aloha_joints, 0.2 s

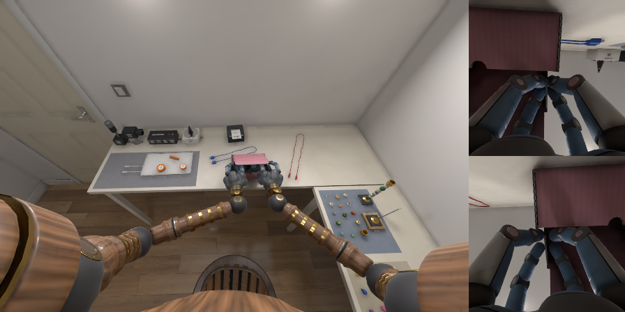R joints 82 34 -130 104 -48 -43 41, 688 -142 108, 95 10 -31, 16 70 70, 20, tips 0 -20 179, 19 0 178, 0 19 179, -18 -1 178. L joints 59 25 -121 99 -51 -71 46, 665 48 109, 94 13 -31, -32 64 -70, 5, tips 0 12 179, 12 -1 179, 0 -12 179, -13 0 178. Torso joints 567. Base. Camera 109 5 944, 60 5 -80, 8 -100 0
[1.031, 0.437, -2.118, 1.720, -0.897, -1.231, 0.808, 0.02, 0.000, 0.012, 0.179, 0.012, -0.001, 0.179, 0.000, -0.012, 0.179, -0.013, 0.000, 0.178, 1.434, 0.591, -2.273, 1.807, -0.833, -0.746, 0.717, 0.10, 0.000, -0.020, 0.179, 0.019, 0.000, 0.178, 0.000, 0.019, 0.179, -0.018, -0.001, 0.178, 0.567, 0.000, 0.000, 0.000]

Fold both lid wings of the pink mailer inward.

[1.030, 0.437, -2.115, 1.722, -0.890, -1.230, 0.802, 0.00, 0.002, 0.002, 0.174, -0.001, 0.000, 0.172, -0.001, 0.002, 0.171, -0.006, -0.003, 0.175, 1.437, 0.593, -2.276, 1.810, -0.833, -0.748, 0.717, 0.11, 0.000, -0.020, 0.179, 0.020, 0.000, 0.179, 0.000, 0.019, 0.179, -0.019, 0.000, 0.179, 0.567, 0.000, 0.000, 0.000]
